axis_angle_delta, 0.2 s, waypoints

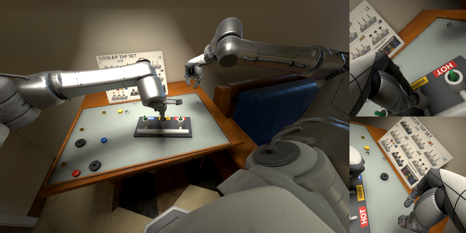R 529 -363 224, 0 0 -100, 97 26 0, 9, tips 16 33 134, 17 69 136, 7 47 80, -11 44 71. L 520 -194 102, 0 0 -100, -90 43 0, 0, tips 16 -38 134, 17 -60 136, 7 -48 68, -11 -46 61. Base. Camera 126 -43 508, 62 -35 -70, -49 -87 0

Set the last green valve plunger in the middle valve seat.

right position: 0.0 0.0 0.0; rotation: 0.05 0.30 0.95 0.4; gripper: 1.0; thumb: 0.0 0.0 0.0; index: 0.0 0.1 0.0; middle: 0.0 0.0 0.0; ring: 0.0 0.0 -0.1
left position: 0.0 0.1 0.0; gripper: 0.5; thumb: -0.1 0.5 0.0; index: 0.0 -0.6 0.0; middle: 0.0 0.0 0.1; ring: 0.0 0.1 0.2
base: 0.0 -0.1 0.0
